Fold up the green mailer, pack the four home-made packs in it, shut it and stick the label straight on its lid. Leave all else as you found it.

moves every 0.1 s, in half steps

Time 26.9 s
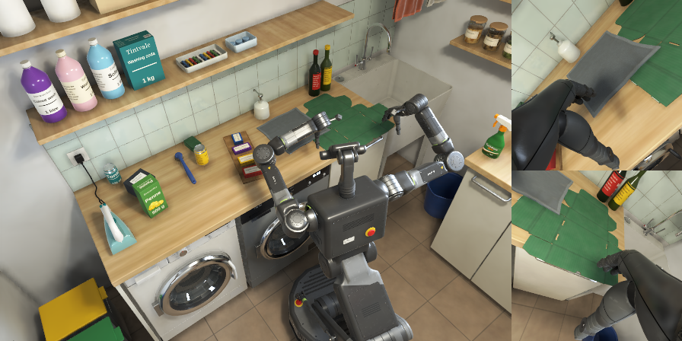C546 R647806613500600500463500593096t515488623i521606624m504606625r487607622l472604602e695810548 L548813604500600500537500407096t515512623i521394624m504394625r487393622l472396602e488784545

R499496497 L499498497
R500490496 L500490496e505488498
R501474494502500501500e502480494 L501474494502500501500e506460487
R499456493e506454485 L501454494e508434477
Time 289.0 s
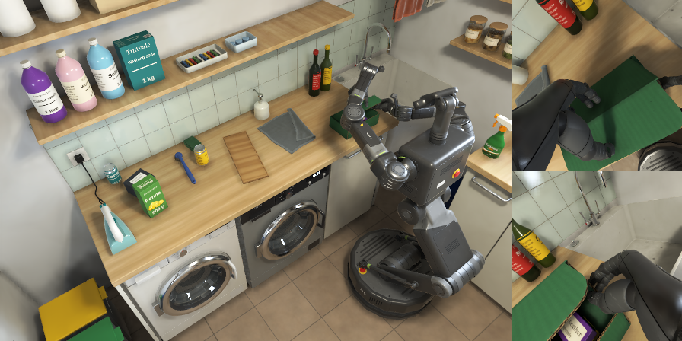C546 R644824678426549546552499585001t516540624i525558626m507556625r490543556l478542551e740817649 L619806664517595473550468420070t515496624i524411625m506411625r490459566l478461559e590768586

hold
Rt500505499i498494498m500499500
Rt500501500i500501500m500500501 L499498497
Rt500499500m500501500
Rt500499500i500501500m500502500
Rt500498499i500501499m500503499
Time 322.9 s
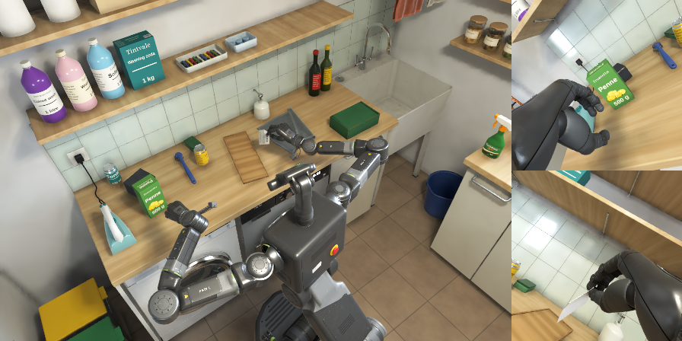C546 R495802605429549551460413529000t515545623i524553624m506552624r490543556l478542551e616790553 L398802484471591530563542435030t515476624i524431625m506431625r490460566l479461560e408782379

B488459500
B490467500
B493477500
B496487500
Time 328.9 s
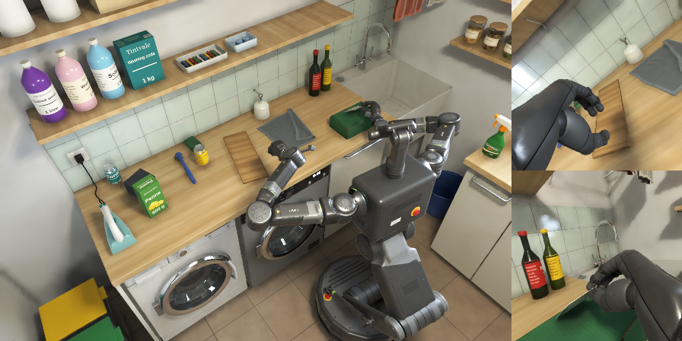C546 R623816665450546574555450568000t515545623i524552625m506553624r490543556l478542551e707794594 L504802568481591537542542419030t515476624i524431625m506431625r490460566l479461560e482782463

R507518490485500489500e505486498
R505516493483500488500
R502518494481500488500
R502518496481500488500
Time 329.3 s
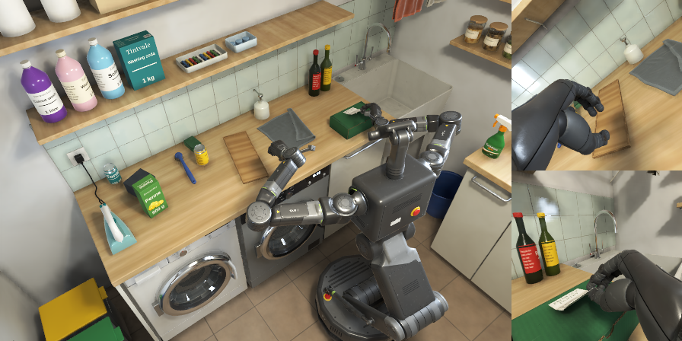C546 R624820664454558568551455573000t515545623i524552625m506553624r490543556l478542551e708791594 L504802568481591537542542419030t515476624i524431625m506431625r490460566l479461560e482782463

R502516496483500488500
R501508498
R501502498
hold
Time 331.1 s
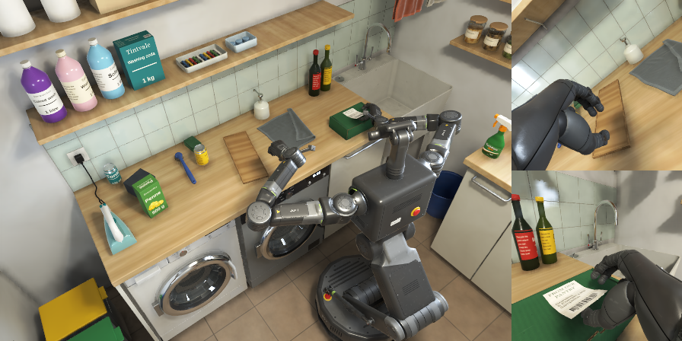C546 R624823663457565563549458576053t515509623i524577625m506577625r490541562l478539555e707791594 L504802568481591537542542419030t515476624i524431625m506431625r490460566l479461560e482782463

Rt500504501r500499504l501500504
Rt500509501r500500502
Rt500505501
hold
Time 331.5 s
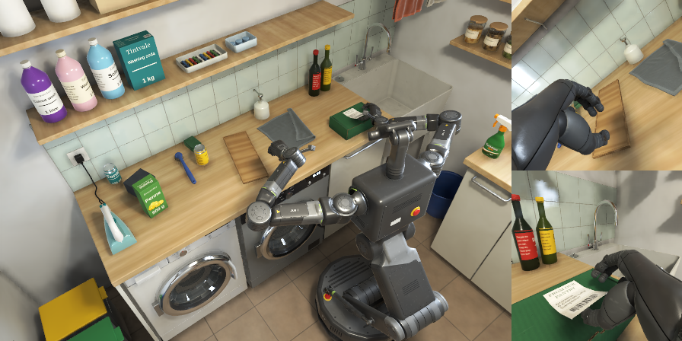C546 R624823663457565563549458576050t515514624i524579625m506579625r490540566l479539559e707791594 L504802568481591537542542419030t515476624i524431625m506431625r490460566l479461560e482782463

hold
hold
R507496490t500501500
R514496478t501510499i499495500m500495499r500500499l500500499
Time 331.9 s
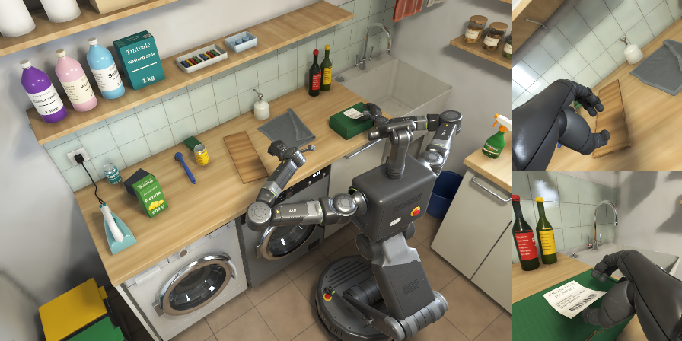C546 R625822662457565563549458576049t515515625i524579625m506579625r490540566l479539559e708791594 L504802568481591537542542419030t515476624i524431625m506431625r490460566l479461560e482782463

R518494473499498497500t500502500i500498500m500498500r499500500l500499500
R515492476498494495500t500507499i499496500m500496500l500499500
R510486482494488489500t500498500i500501500m500500501r500500501l500500501
R507482490491482485500
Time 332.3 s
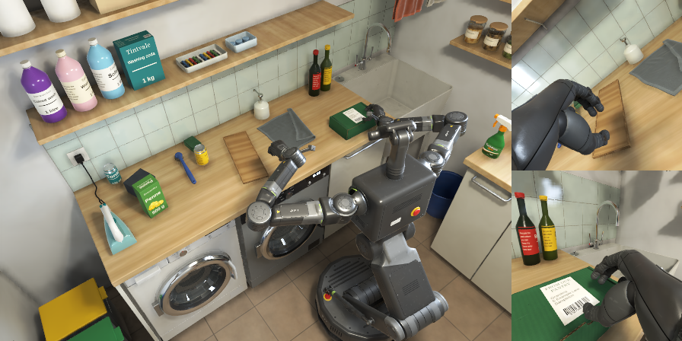C546 R627821658458569559542457580041t515520624i523576625m506575625r490540566l479539560e712790590 L504802568481591537542542419030t515476624i524431625m506431625r490460566l479461560e482782463

R503478497489476480500i500501500m500501500
R503476499489474476500
R499478502487472475500
R495484507487472475500
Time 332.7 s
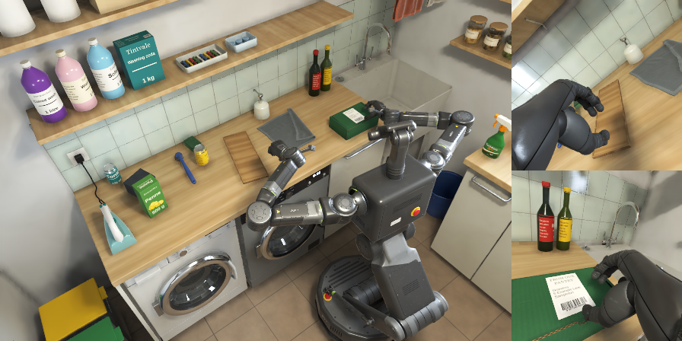C546 R627818657460580545520460589044t515518624i523576625m506576625r490540566l479539560e716787587 L504802568481591537542542419030t515476624i524431625m506431625r490460566l479461560e482782463

R490490513489472476500
R484496517489472476500e490478509
R481500518489472476500
R479500519489472476500
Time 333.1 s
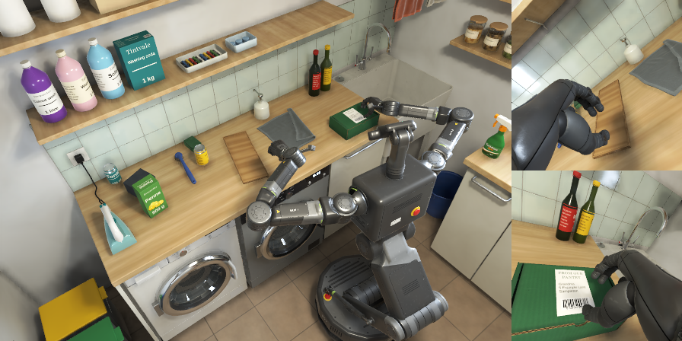C546 R625818661467589531496466594044t515518624i523576625m506576625r490540566l479539560e714783588 L504802568481591537542542419030t515476624i524431625m506431625r490460566l479461560e482782463

R479502519487472475500
R478500521487472475500
R480502522488472473500
R480502520490472474500
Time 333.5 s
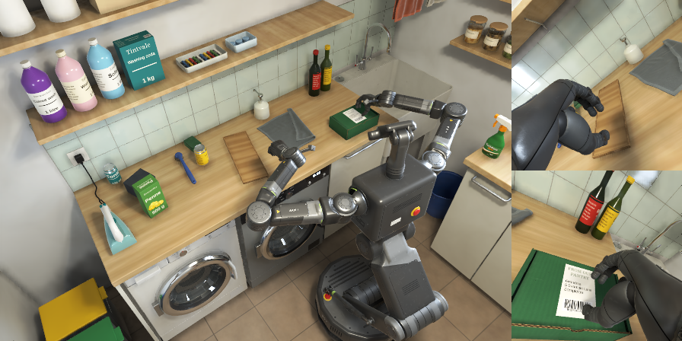C546 R621819664479596517472477593044t515518624i523576625m506576625r490540566l479539560e708779593 L504802568481591537542542419030t515476624i524431625m506431625r490460566l479461560e482782463

R479502519489472476500
R479502519489472476500
R479502519489472476500
R479502517491474476500
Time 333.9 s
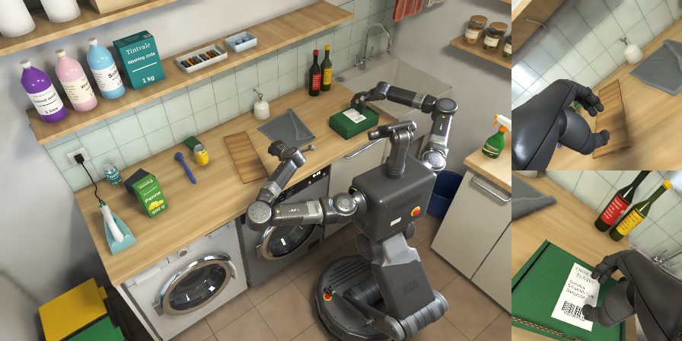C546 R617820668493600506452492587044t515518624i523576625m506576625r490540566l479539560e698776598 L504802568481591537542542419030t515476624i524431625m506431625r490460566l479461560e482782463

R487500510494482484500
hold
hold
hold
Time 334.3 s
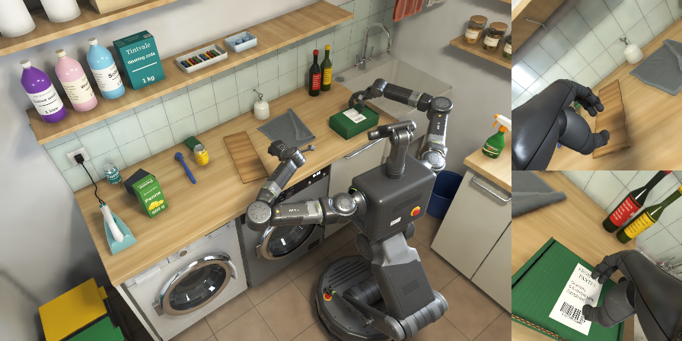C546 R616820669498600504447496585044t515518624i523576625m506576625r490540566l479539560e693775600 L504802568481591537542542419030t515476624i524431625m506431625r490460566l479461560e482782463

hold
R497516501t500503500i500498500m500497500e498498499
R495534502t500508500i500492500m500492500
R494538504t500512500i500489500m500488500
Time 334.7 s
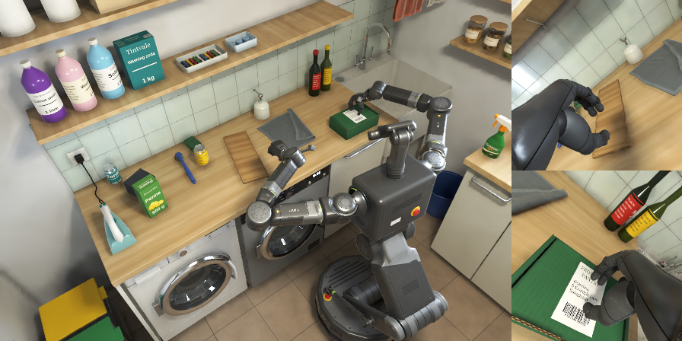C546 R615824670498600504447495585033t515523624i523571625m506571625r490540566l479539560e693776600 L504802568481591537542542419030t515476624i524431625m506431625r490460566l479461560e482782463

R496532505t500511500i500489500m500489500
R497524501t500502500i500499500m500498500r500500499
R500518500t501513496i499494498m500493497r500500498l500500498
R501508498t500502500i500497500m500498500r500500499l501500500
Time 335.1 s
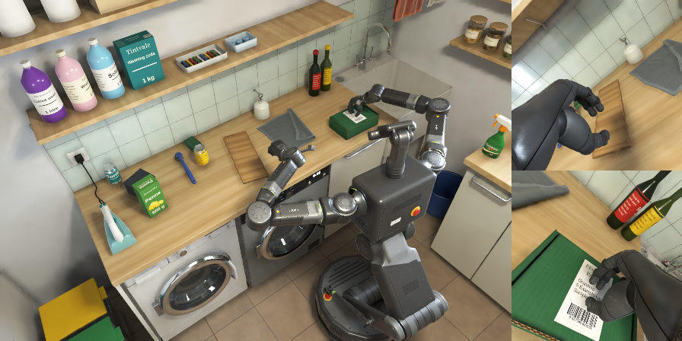C546 R615828670498600504447495585014t515533623i523563624m506561624r490540565l478539559e692778601 L504802568481591537542542419030t515476624i524431625m506431625r490460566l479461560e482782463

Rt501508498i500496499m500496499l500500499
Rt502517494i499492498m499492497r500500498l500501498
Rt504529487i498485495m499485493r500500497l501500497
Rt502520491i499489496m499489495r500500497l501501497
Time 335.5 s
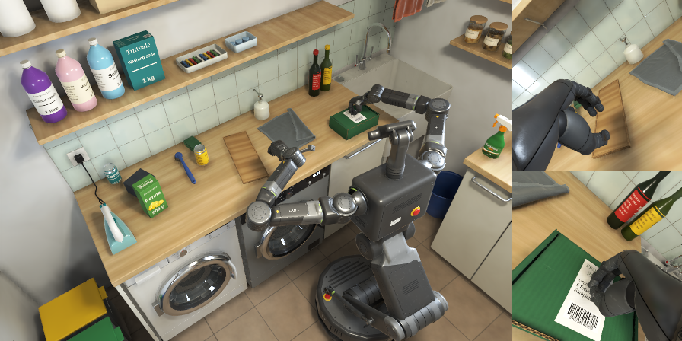C546 R615829670498600504447495585000t517549618i523556623m505552621r490540563l479539557e692778601 L504802568481591537542542419030t515476624i524431625m506431625r490460566l479461560e482782463

Rt501507497i500497499m500499499r500500499l501500499
R502504496t499482507i501516504m501518505r500500501l500500501
Rt498456508i503530505m501539506r500500502l500499502
Rt498449505i502536503m501542504r500500502l500499503
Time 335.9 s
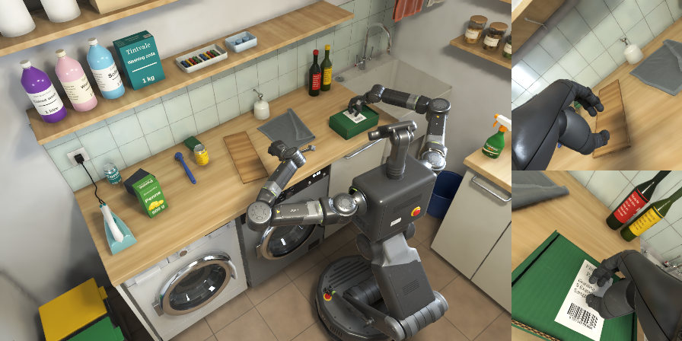C546 R615828670497600505447494585035t516527625i525576628m506579627r490540564l479539557e692778601 L504802567481591537542542419030t515476624i524431625m506431625r490460566l479461560e482782463

Rt499455499i501532500m500528500r500500502l500500502
Rt500462494i498520497m500514498r500500502
Rt501474493i499510498l500500501
Rt501485495i499503499m500505500
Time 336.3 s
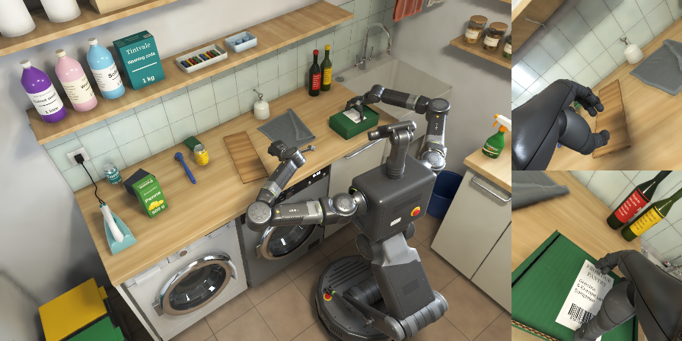C546 R614829670498600505447495585096t515482620i524601625m507598625r490540566l479539559e692778601 L504802568481591537542542419030t515476624i524431625m506431625r490460566l479461560e482782463

R504506500498500499500t500505502
Rt499512504m499504500
Rt499512504m499504500
Rm499504501
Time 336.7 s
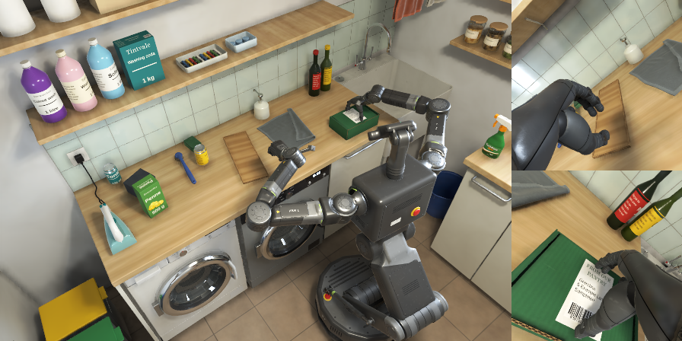C546 R615829670497600505447495584095t515490624i524601625m506600625r490540566l479539560e692778601 L504802567481591537542542419030t515476624i524431625m506431625r490460566l479461560e482782463

Rt500505501
R502502501t500505501m500503501
R502486501
R504466502t500503501
R511450500500498500500t500501501m500499500
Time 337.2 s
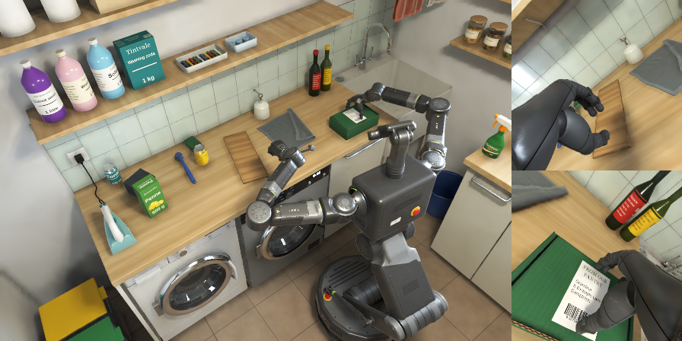C546 R615825671498600504447496585092t515495625i524601625m506603626r490540566l479539560e692777601 L504802568481591537542542419030t515476624i524431625m506431625r490460566l479461560e482782463

R524446500501494503500t500499500m500498499
R548446501505490504500m500498500
R566446503507488505500
R582448503508484506500e563502466
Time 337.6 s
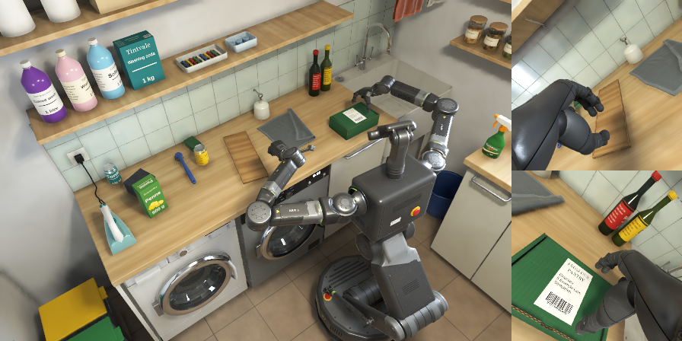C546 R625815671495600507441491580092t515494625i524601625m506601626r490540566l479539560e699776597 L504802568481591537542542419030t515476624i524431625m506431625r490460566l479461560e482782463

R588448503508482508500e562502463
R592448505509482508500
R589450506509482508500 L501498498
R587450505508482506500
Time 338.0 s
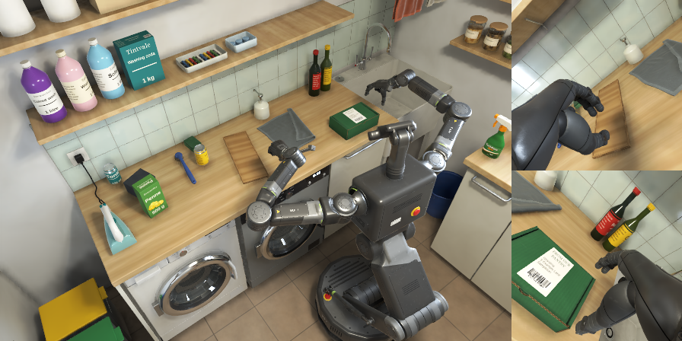C546 R643805672488598512432483571092t515494624i524601625m506601626r490540566l479539560e710778591 L504802568481591537542542419030t515476624i524431625m506431625r490460566l479461560e482782463

R583452504508484506500
R554466502505490504500
R522486501
R500498500500498500500
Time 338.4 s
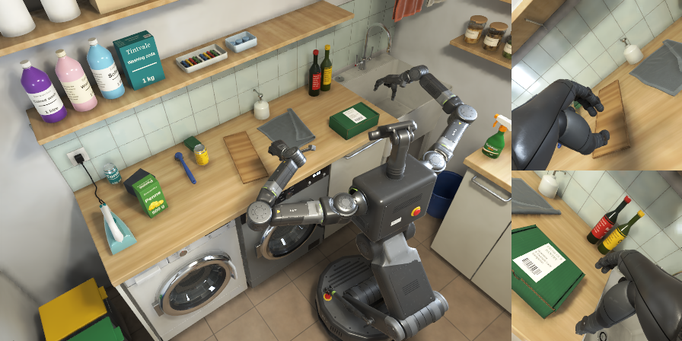C546 R652799673485598514428479567092t515494624i524601625m506601626r490540566l479539560e715779587 L505802568481591537542542419030t515476624i524431625m506431625r490460566l479461560e482782463

hold
hold
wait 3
R497498497
hold
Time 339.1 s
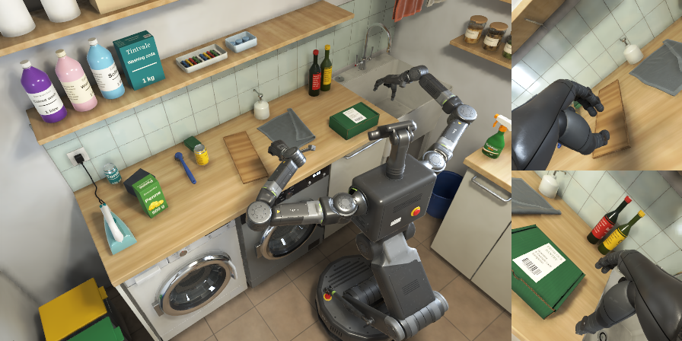C546 R651800673485598514428479566092t515494624i524601625m506601626r490540566l479539560e714779587 L504802568481591537542542419030t515476624i524431625m506431625r490460566l479461560e482782463

hold
hold
hold
hold
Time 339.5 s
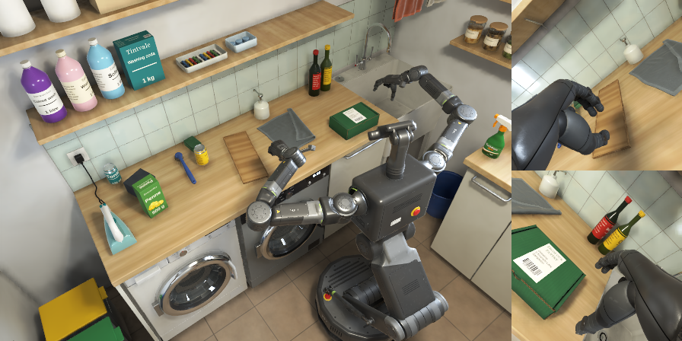C546 R651800673485598514428479566092t515494624i524601625m506601626r490540566l479539560e715779587 L504802568481591537542542419030t515476624i524431625m506431625r490460566l479461560e482782463

hold
hold
hold
hold
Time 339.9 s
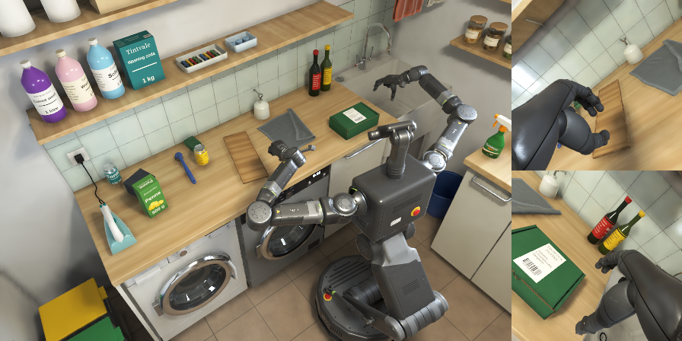C546 R651800673485598514428479566092t515494624i524601625m506601626r490540566l479539560e715779587 L504802568481591537542542419030t515476624i524431625m506431625r490460566l479461560e482782463

done
